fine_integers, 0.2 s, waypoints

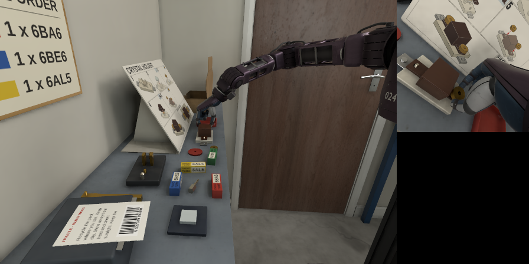R 545 -302 34, 0 0 -100, 100 -1 0, 12, tips 12 21 104, 13 55 105, 6 36 62, -8 34 55, -18 33 50. Base. Camera 511 456 310, 7 -93 -37, -100 -8 0
54519,-30179,3408,-22272,-22125,10,1220,1250,2097,10433,1288,5533,10499,556,3622,6220,-801,3412,5517,-1802,3282,4987,0,0,0

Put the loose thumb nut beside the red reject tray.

54495,-30166,3462,-22270,-22127,16,0,1354,2974,10249,1388,4948,10328,556,3621,5971,-801,3412,5218,-1702,3282,4788,14,-10,-1
